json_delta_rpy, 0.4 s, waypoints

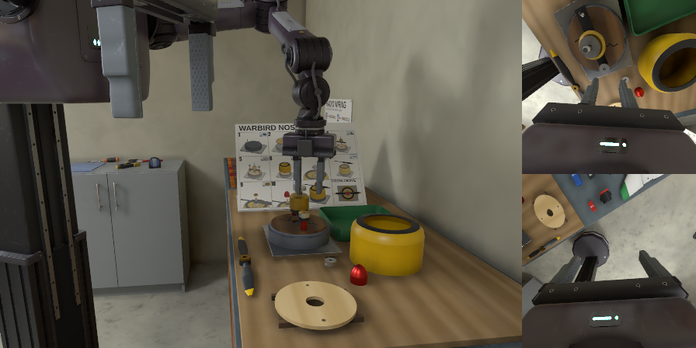R 421 -293 370, 0 0 -100, 0 -100 0, 110. L 456 208 170, 0 0 -100, 100 -4 0, 37. Base. Camera 592 -578 374, -29 93 -21, 95 30 -1

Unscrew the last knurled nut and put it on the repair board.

{"right": {"position": {"x": 0.5, "y": 0.3, "z": -0.6}}, "left": {"position": {"x": -9.3, "y": 12.8, "z": -15.0}, "rotation": {"roll": 0.1, "pitch": 0.2, "yaw": -31.9}}}
